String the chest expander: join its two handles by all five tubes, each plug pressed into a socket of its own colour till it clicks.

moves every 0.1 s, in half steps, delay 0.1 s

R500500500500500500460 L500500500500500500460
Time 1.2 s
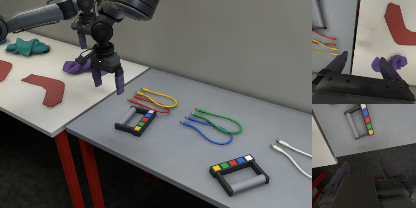C534 R453642488500600500582500442094e488547428 L423644577500600500418500558094e341600539

R501500503500496500460 L500500500500500500460
R502500507500488500460 L500500500500500500460
R503500516500472500500
R505498526500452500460 L500500500500500500466
R508498535500436500460
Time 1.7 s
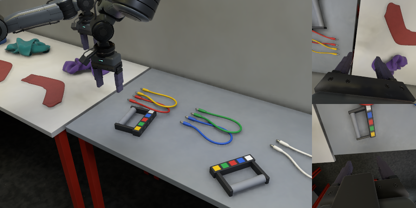C534 R454642491500600500592500462060e488548430 L423644577500600500418500558051e341600539

R510498542500424500465
R510498547500416500500
R510498547500416500500e510502548
R510498547500416500500e516486555
R510498547500414500500e513488552
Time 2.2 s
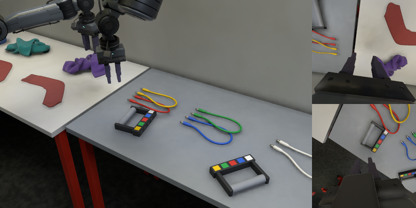C534 R456641504500600500592500538025e490550443 L423644577500600500418500558046e341600539

R509498544500416500500e511486551
R509498544500418500500e510486548
R511498540500428500500
R508498531500442500500
R504500518500462500500
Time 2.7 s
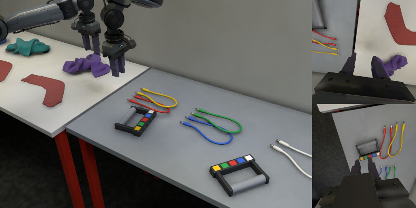C534 R459641515500600500544500590025e492548454 L423644577500600500418500558046e341600539

R503500510500480500500
R502500505500490500500
hold
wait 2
L502498501
L510492502503506497500
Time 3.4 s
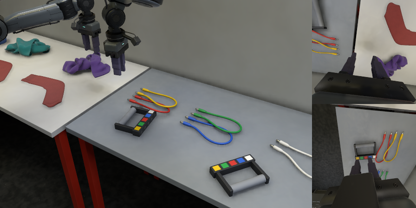C534 R459641516500600500535500594025e492548456 L423644577500600500418500558046e341600539

L523482500510514495500
L537472499516522491500
L553460496522530487500
L564450488527540485500
L572444478532548484500
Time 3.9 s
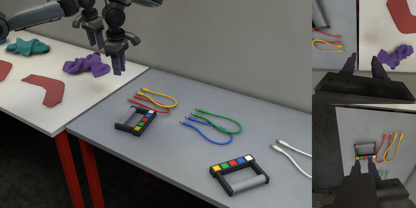C534 R459641516500600500535500594025e492548456 L433636576510599514432496573046e342598544

L576440462534556483500
L575440443536564484500
L567448423537570486500e514478542
L555460405538578489500e515474546
L536476394537582493500e510474548
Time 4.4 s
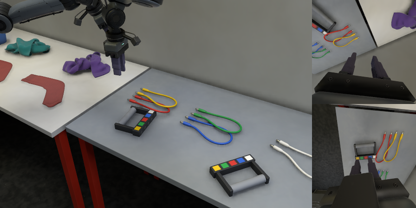C534 R459641516500600500535500594025e492548456 L453621560539586532483472595046e346593556

R498500499 L509500384534584500500e508472548
L483518380532584506500e510468548
L460530385531584509500e513464550
L439538396527578512500e518460549
L420544410522572517500e522454544
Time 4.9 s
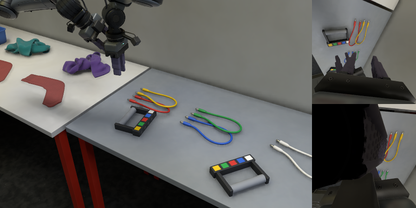C534 R459641516500600500535500594025e492548456 L449624529558579519553445565046e350582571

L406546431519566522500e525448541
L396544446516560525500e530440539
L395536456511554528500e537436533
L400526465507548528500e538436525
L407518476505542527500e535438520
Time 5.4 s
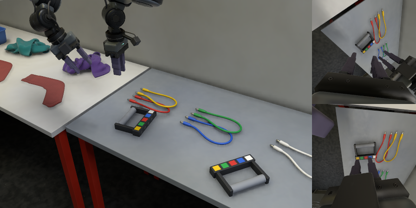C534 R459641516500600500535500594025e492548456 L422635512546589501588454514046e358566581

L411514486505534526500e532444512
L420512496505528526500e527452508
L432510504504522523500e521460506
L448508508504514517500e518468504
L463504507504508512500e513478500
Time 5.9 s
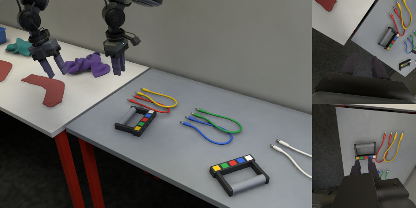C534 R459641516500600500535500594025e492548456 L400639511525597496596475486046e364554584

L482500504502506507500e506488500
hold
L500500500
hold
hold
B501499499
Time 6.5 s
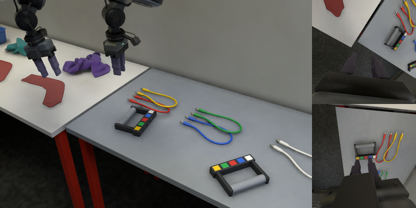C534 R459641516500600500535500594025e492548456 L396639512521598496596479482046e365552584

B507495495
B518489487
B529482479
B538475473
B545471468
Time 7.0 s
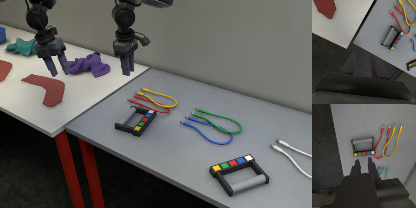C534 R474641515500600500540500591025e503548453 L410639514521598495595479477046e384552588

L503500499 B549468464
B551466463
B550466463
B547468465
B542472469
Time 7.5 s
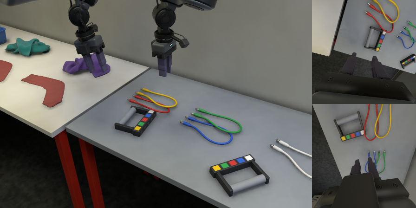C534 R509641509500600500553500585025e529548443 L446639517520598492591479464046e430552594

B534478475
B525484482
B514493489
hold
hold
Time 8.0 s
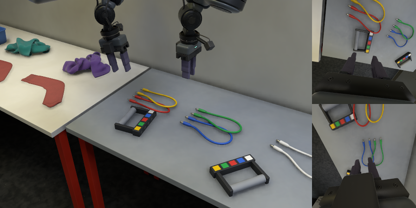C534 R524641505500600500558500581025e539548438 L461639517519598491588479458046e450552595

hold
hold
hold
hold
R500502500 L500502500
